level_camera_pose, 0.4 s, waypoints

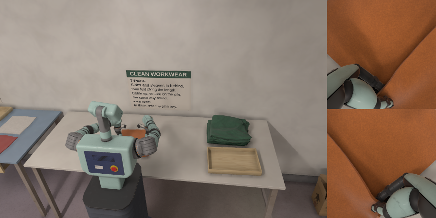R -221 1411 1626, -3 60 -80, 2 80 60, 0, tips 15 38 104, 18 46 106, 3 40 104. L -462 1413 1644, -9 60 -79, -7 -80 -60, 0, tips 13 -31 105, 18 -44 106, 3 -43 105. Base. Camera 1449, -3 55 83, 100 6 0
R445853656497560420502580560000t500500500i500500500m500500500 L385853661491560421493420440000t500500500i500500500m500500500 B500500500

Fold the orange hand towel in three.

R445853656497560420502580560030t498480501i500514498m500520501 L385853661491560421493420440029t499513499i499484499m500484499
